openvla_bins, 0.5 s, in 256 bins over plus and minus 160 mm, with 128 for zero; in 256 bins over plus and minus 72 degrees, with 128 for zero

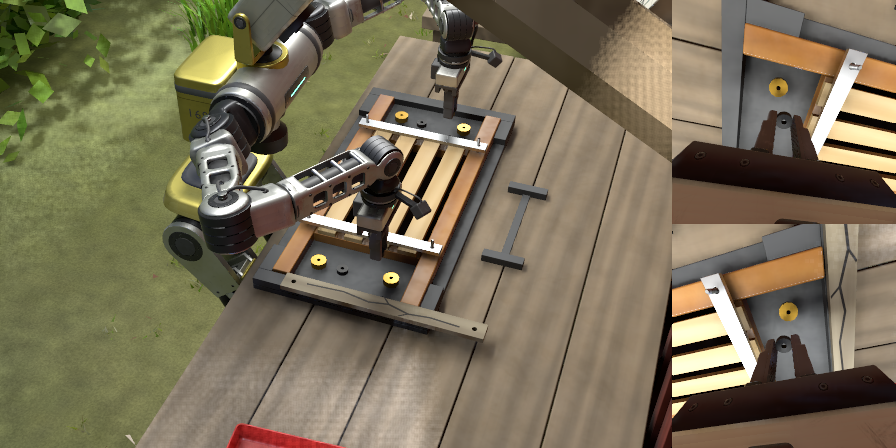R 78 45 1763, 1 75 66, -36 62 -70, 21. L 249 -250 2094, 1 75 66, -36 62 -70, 21. Base. Camera 2130, -1 -75 -66

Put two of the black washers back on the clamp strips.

201 106 140 128 128 128 1 166 166 73 128 128 128 1 128 128 128
